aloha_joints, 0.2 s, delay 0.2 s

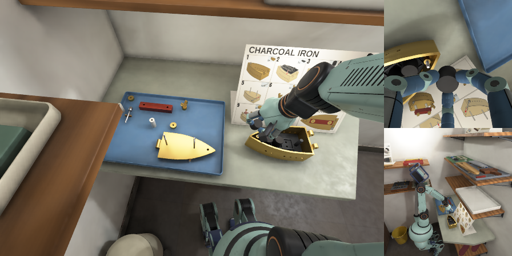R joints 16 -14 138 25 31 -52, 321 -52 129, 31 8 -95, 91 26 32, 28, tips 0 -23 146, 18 10 146, -20 11 146. Torso joints 162. Base. Head -7 59. Camera 48 202 597, 51 -6 -86, -11 -99 0
[0.287, -0.238, 2.405, 0.432, 0.544, -0.900, 0.20, 0.000, -0.023, 0.146, 0.018, 0.010, 0.146, -0.020, 0.011, 0.146, 0.162, 0.000, 0.000, 0.000, -0.114, 1.029]

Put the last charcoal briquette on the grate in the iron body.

[0.673, -0.038, 2.212, 0.477, 0.891, -1.302, 0.09, 0.000, -0.015, 0.143, 0.007, 0.005, 0.141, -0.009, 0.005, 0.141, 0.162, 0.000, 0.000, 0.000, -0.114, 1.028]
